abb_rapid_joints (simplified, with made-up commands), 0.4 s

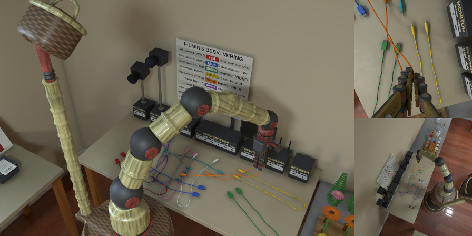R joints 31 24 26 76 0 53 -106, 589 -338 1046, 0 0 -100, 97 -26 0, 2. Torso joints 294. Base. Camera -595 -626 2271, 66 41 -63, 52 -85 -1
MoveAbsJ [31.3,24.3,25.8,76.4,0.1,53.3,-106.2], v10, fine, tool0;
g_MoveTo 2.4;
Set_torso [293.6];
Set_base [0.0,0.0,0.0];

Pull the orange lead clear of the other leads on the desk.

MoveAbsJ [32.2,25.1,25.4,75.3,0.0,53.6,-106.3], v40, fine, tool0;
g_MoveTo 0.0;
Set_base [-0.1,-0.1,0.0];
